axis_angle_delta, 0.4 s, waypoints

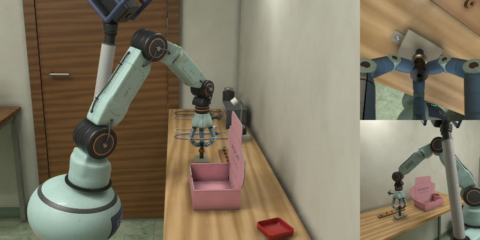R 322 345 72, 1 1 -100, 11 -99 -1, 18, tips 0 -17 132, 13 9 131, -16 7 132. Base. Camera 394 -1421 681, -9 96 -27, 100 9 0

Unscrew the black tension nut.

position: -0.1 0.0 0.1; rotation: -0.01 -0.01 1.00 49.8; gripper: 0.3; thumb: 0.0 0.9 -0.6; index: -1.0 -0.9 -0.8; middle: 1.5 -0.5 -0.9
base: 0.0 0.0 0.0
